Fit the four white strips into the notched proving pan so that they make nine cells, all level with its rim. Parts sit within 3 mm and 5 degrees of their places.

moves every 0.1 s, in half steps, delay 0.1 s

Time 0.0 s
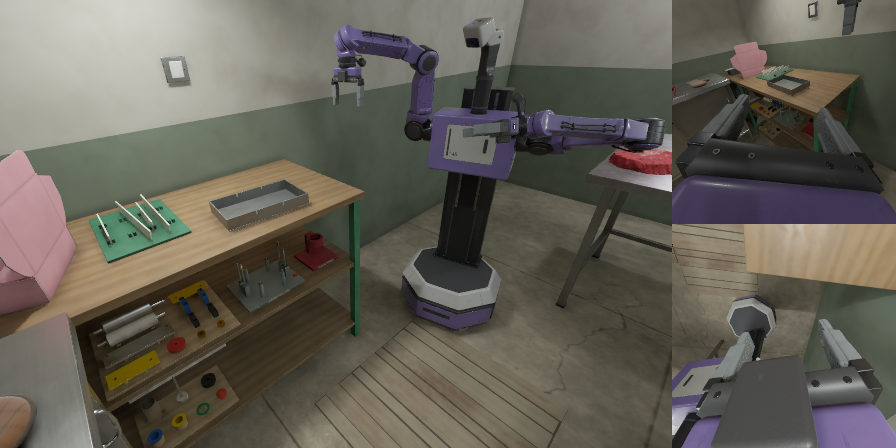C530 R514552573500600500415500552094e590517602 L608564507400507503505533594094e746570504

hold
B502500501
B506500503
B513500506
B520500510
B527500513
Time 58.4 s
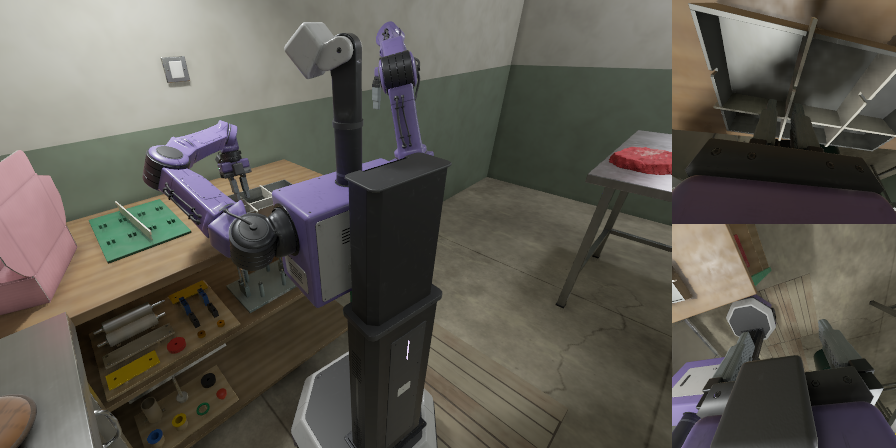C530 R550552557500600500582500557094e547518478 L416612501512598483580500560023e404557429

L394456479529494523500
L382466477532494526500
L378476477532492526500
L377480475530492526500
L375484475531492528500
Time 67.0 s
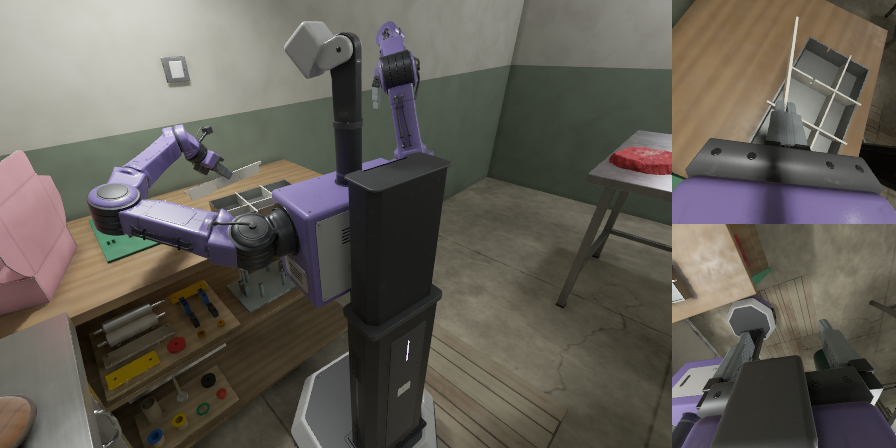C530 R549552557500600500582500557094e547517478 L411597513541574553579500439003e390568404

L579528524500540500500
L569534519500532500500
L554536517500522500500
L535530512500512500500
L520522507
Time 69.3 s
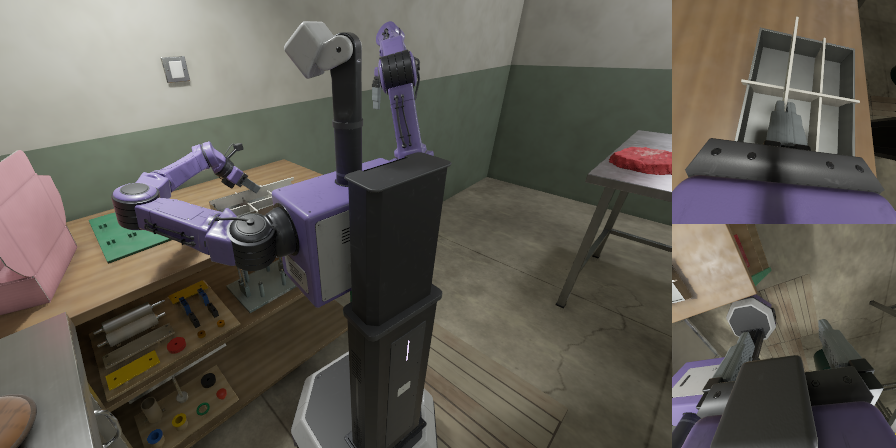C530 R549552557500600500582500557094e547517478 L428615518555573541560500420003e391574415

L503524501
L501522502
L501520502
L501516502
L503512501
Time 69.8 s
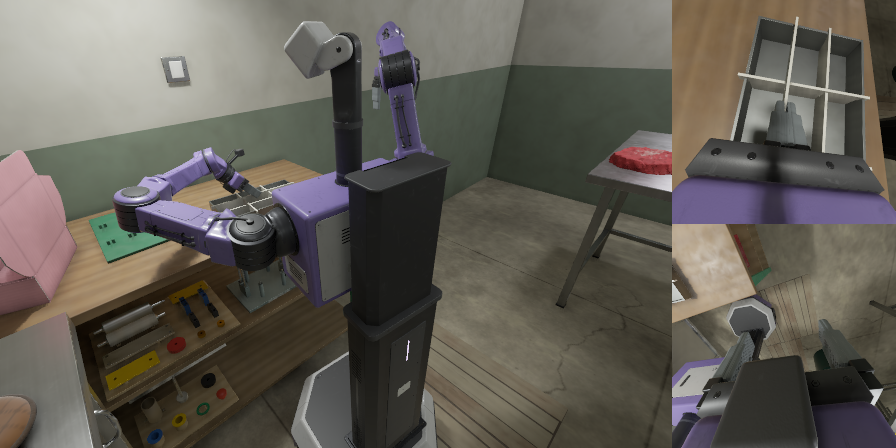C530 R549552557500600500582500557094e547517478 L428619518555573541560500420003e391576415

hold
L503504501
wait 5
L501504502499500498516
hold
hold
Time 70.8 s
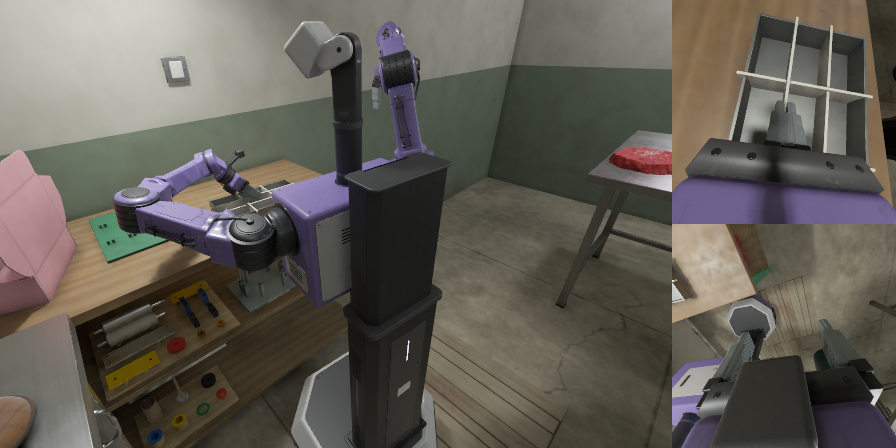C530 R549552556500600500582500557094e547517478 L428620518555573541560500420019e391576415

L503500501
hold
L503496501
L503488501
L503474501500500500503
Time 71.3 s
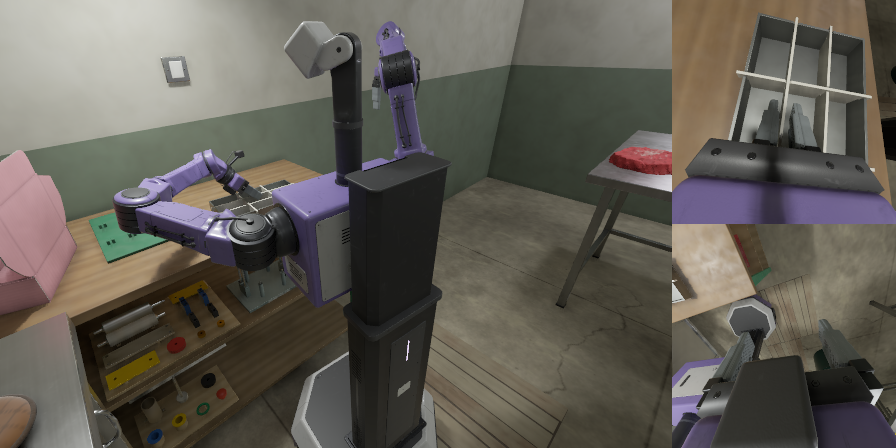C530 R549552557500600500582500557094e547517478 L428619518555573541560500420019e391576414

L505456496500500500520
L505436487498498501500
L509422470499490503540
L513418453500480500540
L516422439500470500540
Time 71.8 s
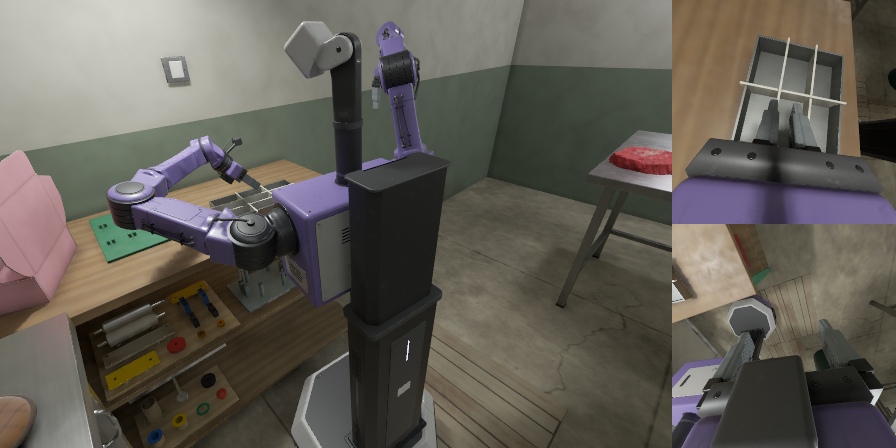C530 R549552557500600500582500557094e547517478 L429604513552573544564500423049e391570409

L518426428500464500526
L517432426500460500530
L518436428500460500500
L516446439498464501505
L514460455498474501500
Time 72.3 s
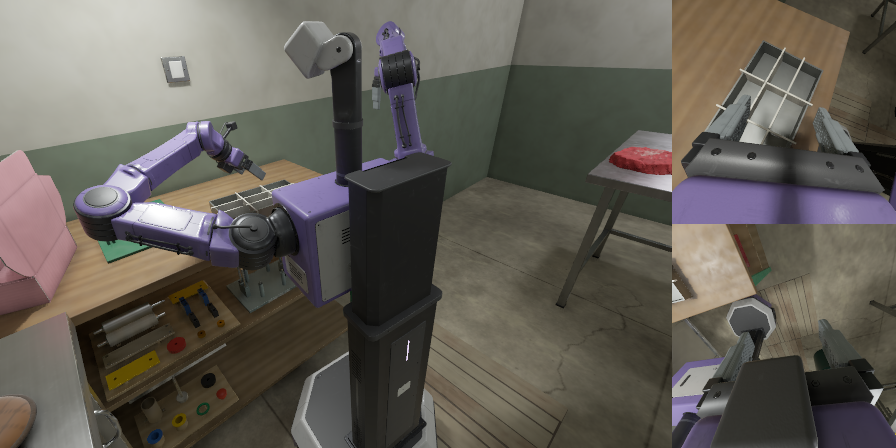C530 R549552556500600500582500557094e547517478 L433587496535573559586500448094e390565389

L508478473497484499500
L504492490
L501498497
hold
hold
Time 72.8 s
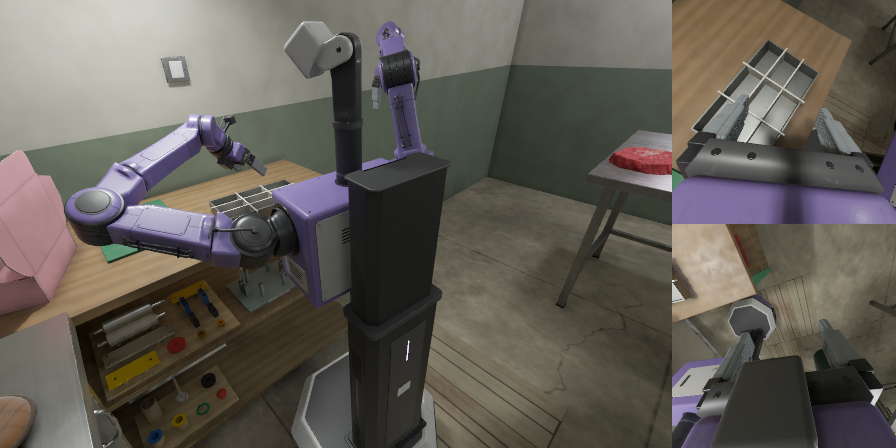C530 R549552557500600500582500557094e547517478 L434585493533573560588499452094e391565386

hold
hold
hold
hold
hold
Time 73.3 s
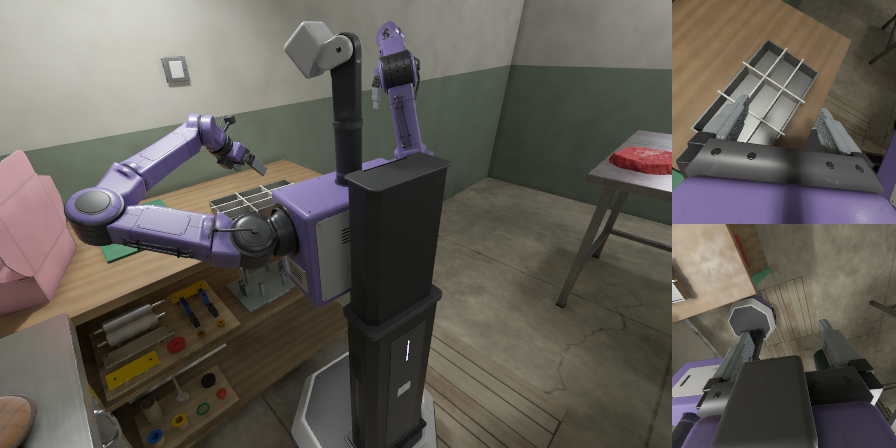C530 R549552557500600500582500557094e547517478 L434585493533573560588499452094e391564386

hold
hold
hold
hold
hold
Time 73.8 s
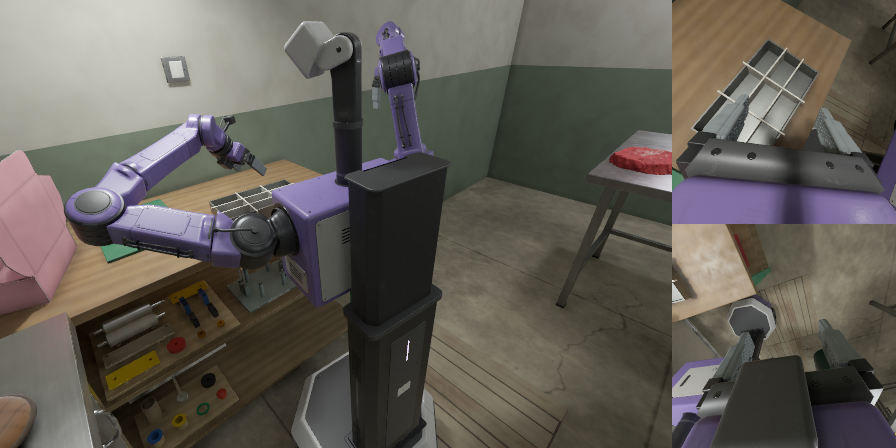C530 R549552557500600500582500557094e547517478 L434585493533573560588499452094e391564386

done
